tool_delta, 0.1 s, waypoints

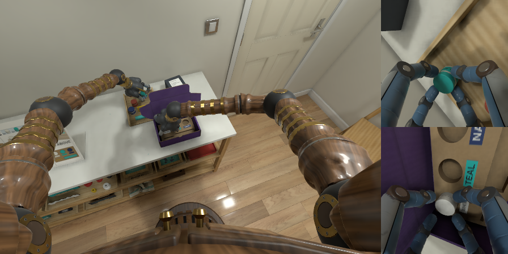R -150 864 534, -29 91 29, -43 14 -89, 50, tips 0 -35 178, 34 0 179, 0 34 178, -35 0 178. L -326 874 803, 21 88 42, 35 33 -88, 39, tips 0 29 178, 29 0 178, 0 -29 178, -30 0 178. Base. Camera 918, 0 86 52, 100 0 0

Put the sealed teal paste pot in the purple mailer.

R499498493501499500501t500501500i509501503m500500500r500500500 L504498491500500500486t500494497i491499496m501509496r510500496 B500500500
